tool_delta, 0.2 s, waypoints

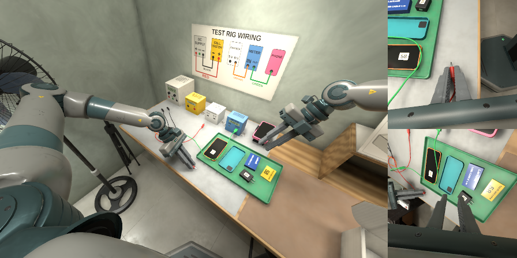R 281 427 357, -50 87 5, 77 47 -43, 25. L -13 575 358, 53 80 -27, -45 0 -89, 11. Base. Head 23 44. Camera 1446, 0 69 72, 100 0 0

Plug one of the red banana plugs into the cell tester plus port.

R500500500500500500500 L500500500500500500489 B500500500
